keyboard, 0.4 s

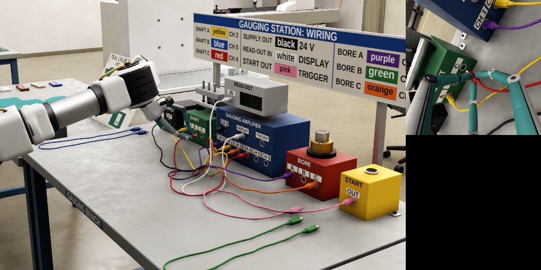R -51 547 1854, 65 66 37, -57 75 -33, 8, tips 0 -8 197, 10 4 199, -10 6 198. Base. Camera 1447, 0 28 96, 100 1 0

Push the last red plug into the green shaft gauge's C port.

> d14 f5 w12 z8
